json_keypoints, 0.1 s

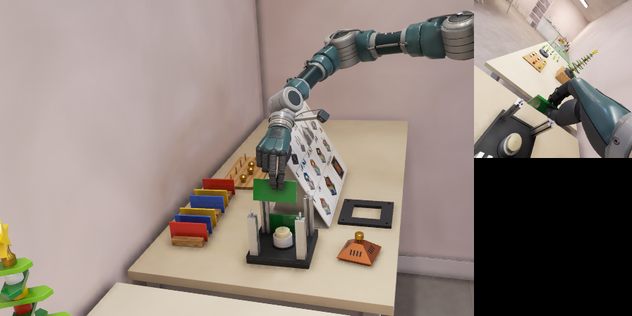R 581 -278 209, 26 15 -95, 69 66 29, 2, tips 15 38 124, 24 55 125, 7 55 125, -10 42 56, -22 41 51. Base. Camera 1202 637 714, -46 -81 -36, -85 52 -9
{"arm": {"points": [549.4, -295.8, 323.2, 573.3, -285.1, 205.6, 588.4, -270.8, 212.0], "thumb": [15.4, 38.3, 124.0], "index": [23.7, 55.2, 125.3], "middle": [6.5, 55.0, 125.4], "ring": [-10.3, 41.8, 56.0], "little": [-21.8, 41.5, 51.3]}, "base": [0.0, 0.0, 0.000]}

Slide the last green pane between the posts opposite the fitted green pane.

{"arm": {"points": [548.2, -284.1, 315.1, 574.5, -271.7, 198.2, 588.2, -258.6, 204.4], "thumb": [16.3, 47.4, 120.9], "index": [22.6, 50.1, 123.5], "middle": [6.1, 50.2, 123.3], "ring": [-10.5, 42.0, 55.8], "little": [-21.3, 40.9, 51.9]}, "base": [0.2, -0.2, 0.000]}
